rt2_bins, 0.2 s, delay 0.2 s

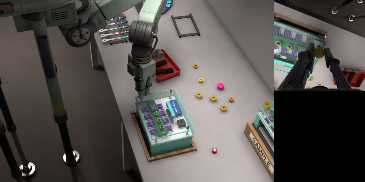R 392 -291 149, 0 0 -100, -34 94 0, 23. Base. Camera 110 -1181 1135, 20 66 -73, 96 -28 0

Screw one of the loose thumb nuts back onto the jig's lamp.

0 128 128 125 128 128 128 226 128 128 128
